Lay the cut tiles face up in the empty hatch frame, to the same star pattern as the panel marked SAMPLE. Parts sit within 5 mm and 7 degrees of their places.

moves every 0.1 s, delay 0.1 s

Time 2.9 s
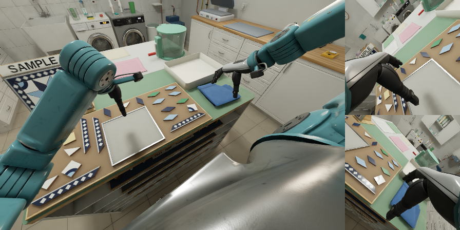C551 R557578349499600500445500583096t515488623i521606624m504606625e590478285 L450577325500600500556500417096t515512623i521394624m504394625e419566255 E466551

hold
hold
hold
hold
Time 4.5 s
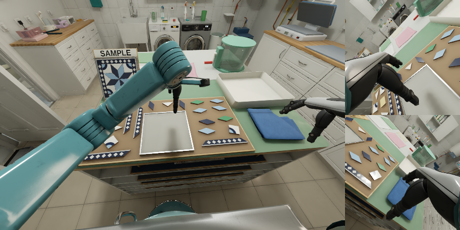C549 R610579304500600500495500600096t515488623i521606624m504606625e608479231 L506578337500600500506500400096t515512623i521394624m504394625e447567295 E497549

hold
hold
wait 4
Li499500500m500508500
Li497500500m500530494
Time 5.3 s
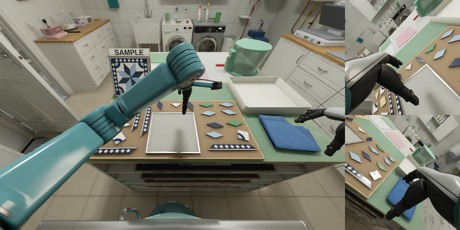C549 R614579297500600500500500600096t515488623i521606624m504606625e608479225 L512578336500600500500500400096t515512623i521394624m504394625e450567297 E500549

Li495500500m501553474
Li495500500m502552453
Lm502532456
Lm501511474
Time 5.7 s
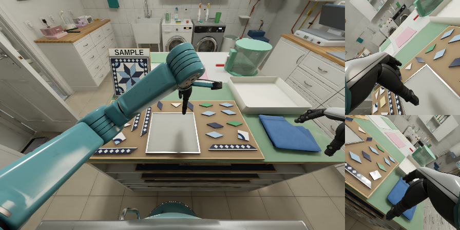C549 R614579297500600500500500600096t515488623i521606624m504606625e608479225 L512578336500600500500500400077t515512623i517395624m505446601e450567297 E500549

Lm501502491
hold
Lm500500499
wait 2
Ri499500500m500493500
Ri497500500m500467494
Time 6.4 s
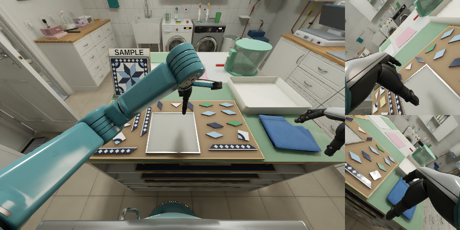C549 R614579297500600500500500600096t515488623i521606624m504606625e608479225 L512578336500600500500500400072t515512623i515395624m506456575e450567297 E500549

Ri495500500m501444473
Ri495500500m502448456
Rm502470460
Rm501491477
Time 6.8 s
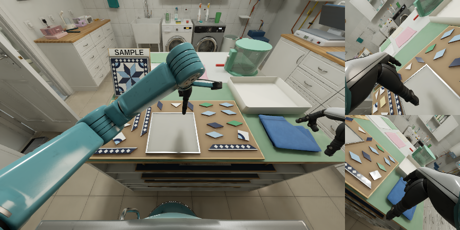C549 R614579297500600500500500600076t515488623i517605624m505553601e608479225 L512578336500600500500500400072t515512623i515395624m506456575e450567297 E500549

Rm500497491
Rm500499494
Rm500500496
hold
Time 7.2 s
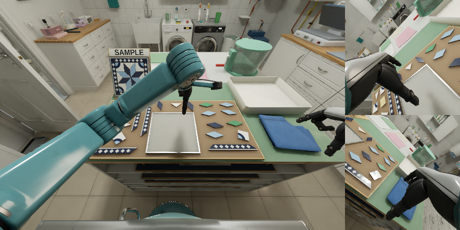C549 R614579297500600500500500600071t515488623i515605624m506543577e608479225 L512578336500600500500500400072t515512623i515395624m506456575e450567297 E500549

hold
R501500501501501500500
R505499504502502500500
R510498507505504501500
R517497510507506501500
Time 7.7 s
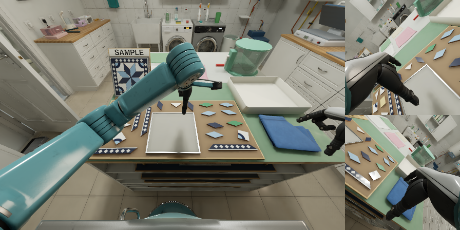C549 R615579298500600502501498600072t515488623i515605624m506543575e609479225 L512578336500600500500500400072t515512623i515395624m506456575e450567297 E500549

R522497513509509501500
R527497516511511501500
R530498517512513502500
R534501518513515502500
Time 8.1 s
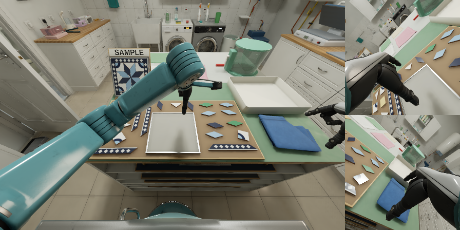C549 R623578304499599514513486598072t515488623i515605624m506543575e615486220 L512578336500600500500500400072t515512623i515395624m506456575e450567297 E500549

R536505519512517503500e528541487
R535510520511518504500e528547491
R532516521509518505500e526551497
R528522524508518506500e524554504
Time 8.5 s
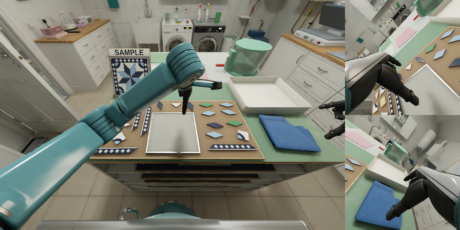C549 R638579312499595531537472589072t515488623i515605624m506543575e626502215 L512578336500600500500500400072t515512623i515395624m506456575e450567297 E500549

R520527527505517507500e521555512
R511532531502515508500e517555521
R500535535499512508500e513555529
R488536540497509508500e508550538
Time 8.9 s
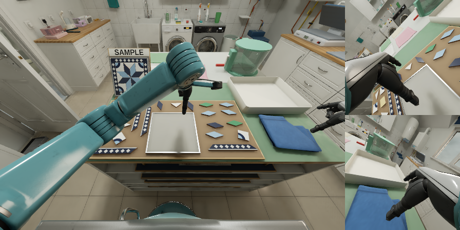C549 R646590323498593538559471575072t515488623i515605624m506543575e635524220 L512578336500600500500500400072t515512623i515395624m506456575e450567297 E500549

R475532544495506507500
R466530545493503506500
R458522547492500505500e490528554
R452515546491497503500e485518556
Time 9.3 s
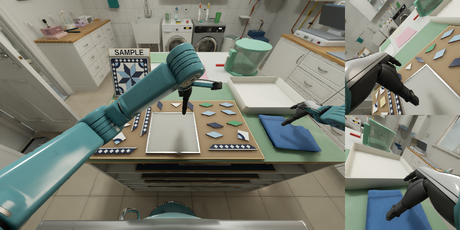C549 R638604341491594532569483571072t515488623i515605624m506543575e636543238 L512578336500600500500500400072t515512623i515395624m506456575e450567297 E500549

R449505545491495500500e480509558
R447501541491494499500e476504555
R448495537492493498500e474498551
R450491532492493496500e472493546
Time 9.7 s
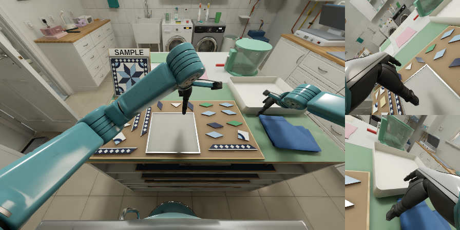C549 R617608359487597518564495576072t515488623i515605624m506543575e628548262 L512578336500600500500500400072t515512623i515395624m506456575e450567297 E500549

R454487527493493495500e472489541
R457485524494493495500e472487535
R462485519495493495500e474486529
R467485516496494495500e476486524
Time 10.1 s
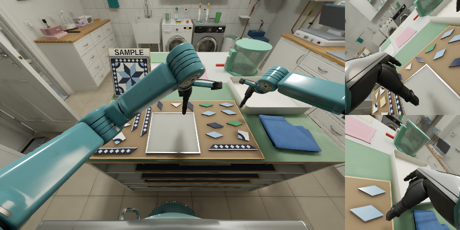C549 R597603370491599507556499583072t515488623i515605624m506543575e616544279 L512578336500600500500500400072t515512623i515395624m506456575e450567297 E500549

R473485512497495495500e479487519
R479487509498496496500e482489516
R485490507498497497500e486491511
R490494504499498498500
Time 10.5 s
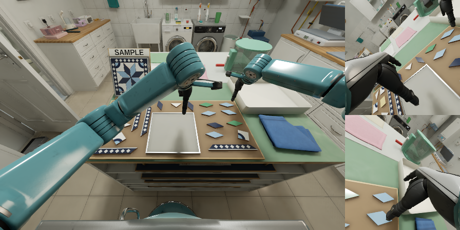C549 R586597375498600501550500587072t515488623i515605624m506543575e607539288 L512578336500600500500500400072t515512623i515395624m506456575e450567297 E500549

R495496502
R498499500
hold
hold
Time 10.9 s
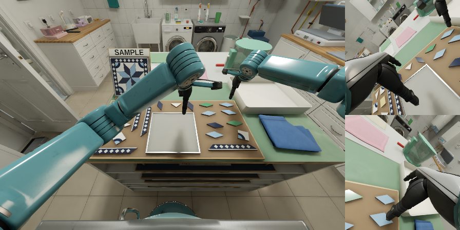C549 R583596376500600500548500588072t515488623i515605624m506543575e605537290 L512578336500600500500500400072t515512623i515395624m506456575e450567297 E500549

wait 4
R500501500i500498501 L499500500i500502501
R500503500t500506502i500489502 L494502500500503500500t500494502i500512502e489499502
R500506500t500511501i500483499 L487506500500506500500t500489501i500517499e475497503
R500512500t500511501 L474511499500512500500t500489501i500514497e454495503
R499518500t500511500i500490491 L461515499500517500500t500489500i500510491e435495499
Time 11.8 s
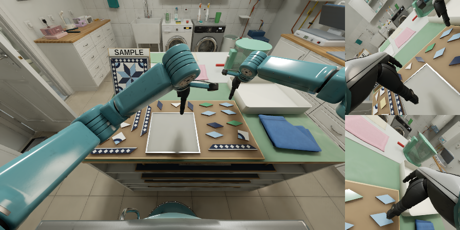C549 R583597376500600500548500588061t515493624i515595626m506543575e605538290 L509579336500600500496500400061t515507624i515406626m506456575e445566298 E500549

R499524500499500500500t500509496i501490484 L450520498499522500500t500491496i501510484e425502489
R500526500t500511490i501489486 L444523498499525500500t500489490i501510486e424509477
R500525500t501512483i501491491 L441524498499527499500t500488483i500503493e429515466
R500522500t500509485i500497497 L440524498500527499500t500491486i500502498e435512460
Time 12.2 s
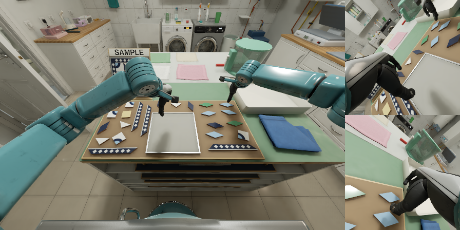C549 R583606376500600499548501588039t516507621i516579610m506543575e604542290 L490587336500600500467500406039t516493621i516422610m506456575e417567294 E500549

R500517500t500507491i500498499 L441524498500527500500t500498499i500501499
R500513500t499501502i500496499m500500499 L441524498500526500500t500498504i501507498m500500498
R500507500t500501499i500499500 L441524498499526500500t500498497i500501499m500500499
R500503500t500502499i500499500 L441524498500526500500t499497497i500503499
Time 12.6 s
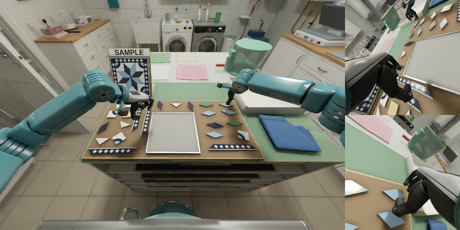C549 R583614376500600499548501588027t516517608i516574607m506543574e602546291 L466597335500600500434500425031t516486613i516424607m506456574e393569277 E500549

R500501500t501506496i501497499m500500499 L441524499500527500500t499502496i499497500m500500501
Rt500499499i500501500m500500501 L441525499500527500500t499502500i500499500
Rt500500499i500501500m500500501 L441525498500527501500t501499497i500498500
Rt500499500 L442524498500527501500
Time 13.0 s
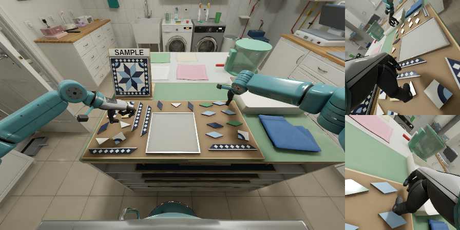C549 R583614376500600500548501588023t516520606i517571607m506543573e602546291 L441607334501600500411500455029t515485609i516425607m506456574e381566266 E500549

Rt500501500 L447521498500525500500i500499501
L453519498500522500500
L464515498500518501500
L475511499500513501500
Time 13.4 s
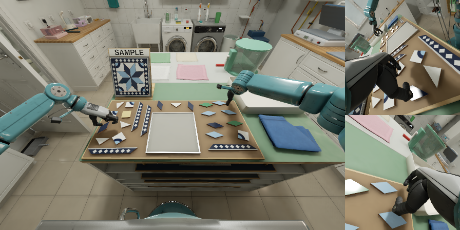C549 R583615376500600500548501588024t516519606i517573607m506543574e602546291 L419616333501600500401501488028t516482606i516423608m506456574e381567265 E500549

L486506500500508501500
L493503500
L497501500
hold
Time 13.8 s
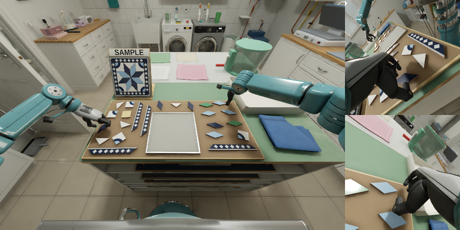C549 R583614376500600500548501588024t516519606i517573607m506543574e602546291 L411619333501600500400501501027t516482606i516423608m506456574e383567267 E500549

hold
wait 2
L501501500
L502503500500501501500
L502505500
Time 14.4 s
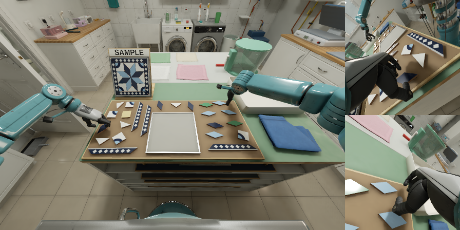C549 R583614376500600500548501588024t516519606i517573607m506543574e602546291 L411619333500600500400500501027t516482606i516423608m506456574e383567267 E500549

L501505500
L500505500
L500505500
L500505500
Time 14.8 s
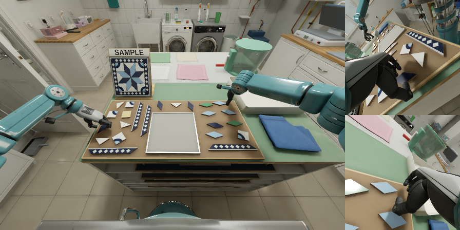C549 R583614376500600500548501588024t516520606i517573607m506543574e602546291 L412621333499600500400499502027t516482606i516423608m506456574e383568267 E500549

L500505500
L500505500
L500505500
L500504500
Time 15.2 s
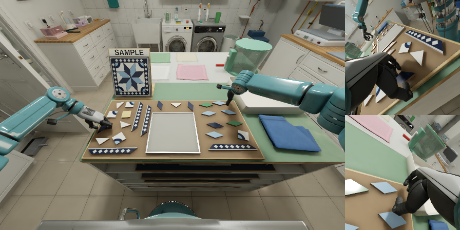C549 R583614376500600500548501588024t516519606i517573607m506543574e602546291 L412623333499600500400499501027t516482606i516423608m506456574e384568268 E500549

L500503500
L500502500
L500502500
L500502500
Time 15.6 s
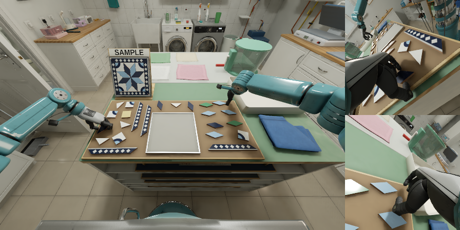C549 R583614376500600500548501588024t516519606i517573607m506543574e602546291 L411625333499600500400499501027t516482606i516423608m506456574e384569268 E500549

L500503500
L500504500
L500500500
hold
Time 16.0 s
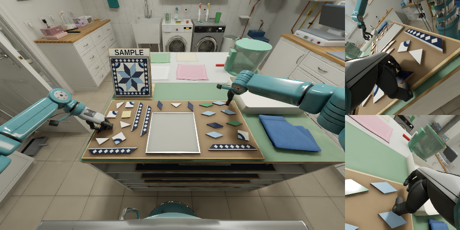C549 R583614376500600500548501588024t516519606i517573607m506543574e602546291 L412625333500600500400500501027t516482606i516424607m506456574e384569268 E500549

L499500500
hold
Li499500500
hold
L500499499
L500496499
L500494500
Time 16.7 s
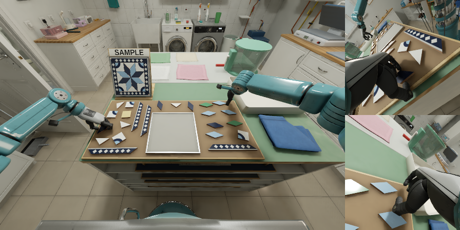C549 R583614376500600500548501588024t516519606i517573607m506543574e602546291 L411625333499600500400499501027t516482606i516424608m506456574e384569268 E500549

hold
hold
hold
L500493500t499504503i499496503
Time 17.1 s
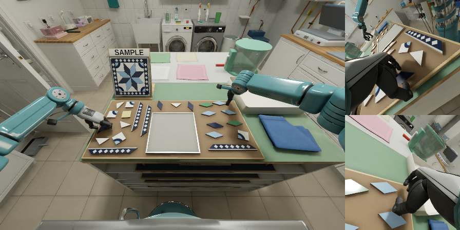C549 R583614376500600500548501588024t516519606i517573607m506543574e602546291 L411623333499600500400499502027t516482606i516424608m506456574e384569267 E500549

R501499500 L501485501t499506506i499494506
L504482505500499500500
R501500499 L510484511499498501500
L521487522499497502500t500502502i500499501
